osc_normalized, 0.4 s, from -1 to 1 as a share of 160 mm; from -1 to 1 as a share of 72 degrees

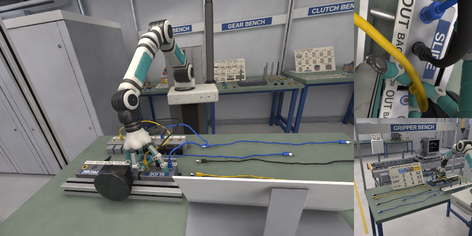R 696 -119 77, 15 15 -98, 73 -69 1, 11, tips 0 -14 133, 89 -29 145, 8 11 132, -5 11 130, -89 -29 145. Base. Camera 1152 87 473, -90 -14 -41, -10 99 -11

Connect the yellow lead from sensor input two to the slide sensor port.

[-0.027, -0.021, 0.159, 0.029, -0.026, 0.006, 0.86, 0.000, -0.075, 0.050, 0.000, 0.000, 0.000, 0.038, 0.055, 0.050, -0.037, 0.037, 0.031, 0.000, 0.000, 0.000, 0.000, -0.001, -0.001]
